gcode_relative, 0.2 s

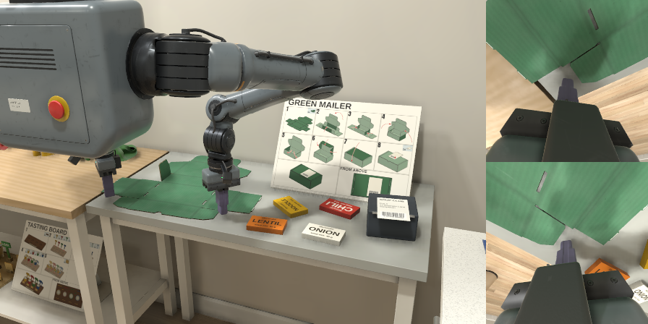R 331 -165 26, -1 0 -100, 73 -69 -1, 0. L 319 215 26, 0 0 -100, -69 -73 0, 0. Base. Camera -689 -658 616, 86 36 -37, 37 -93 -3

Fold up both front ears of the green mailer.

T1 G91 G1 X0.6 Y1.8 Z-13.2 A-0.2 B-0.7 C0.4 S0.0
T2 G91 G1 X-1.7 Y-6.3 Z-13.2 A0.4 B0.2 C0.1 S0.0
